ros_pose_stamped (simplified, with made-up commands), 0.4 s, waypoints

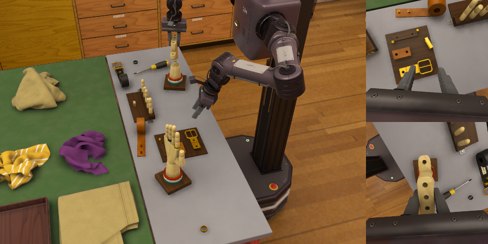R 378 -183 237, 1 0 -100, 94 -34 1, 27. L 391 206 145, 41 -14 -90, -33 -95 0, 46. Camera 808 1482 1295, -20 -71 -67, -96 27 1
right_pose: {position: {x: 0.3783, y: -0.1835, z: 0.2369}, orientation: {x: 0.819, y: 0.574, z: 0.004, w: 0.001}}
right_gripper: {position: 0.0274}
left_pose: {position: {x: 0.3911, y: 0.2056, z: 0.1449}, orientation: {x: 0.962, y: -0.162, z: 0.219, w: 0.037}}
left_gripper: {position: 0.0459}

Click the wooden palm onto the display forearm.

right_pose: {position: {x: 0.3755, y: -0.1831, z: 0.2282}, orientation: {x: 0.819, y: 0.574, z: 0.001, w: -0.001}}
right_gripper: {position: 0.0002}
left_pose: {position: {x: 0.3920, y: 0.2058, z: 0.1442}, orientation: {x: 0.962, y: -0.161, z: 0.219, w: 0.037}}
